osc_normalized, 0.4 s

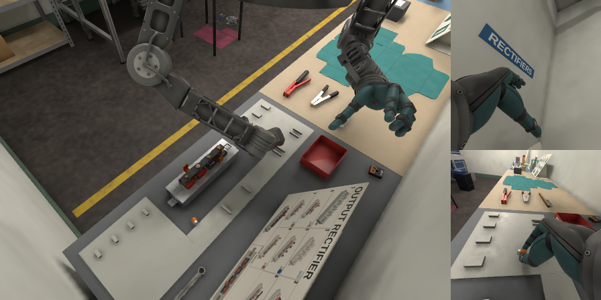R 193 -19 29, -36 -23 -91, -52 85 -1, 3, tips 15 33 124, 16 59 125, 7 44 64, -10 42 57. L 460 93 445, 77 -62 -15, -50 -44 -75, 96, tips 15 12 123, 21 -106 124, 4 -106 125, -13 -107 122. Base. Camera 800 -137 805, -58 -2 -81, -7 100 3

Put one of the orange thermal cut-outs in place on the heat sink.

[0.064, -0.195, 0.100, 0.181, -0.466, -0.436, 1.00, 0.000, 0.000, 0.000, 0.000, 0.000, 0.000, 0.000, 0.000, 0.000, 0.000, 0.000, 0.000, 0.000, 0.000, 0.000, 0.000, 0.000, 0.000, -1.00, 0.000, 0.000, 0.000, 0.000, 0.000, 0.000, 0.000, 0.000, 0.000, 0.000, 0.000, 0.000, 0.000, 0.000, 0.000]
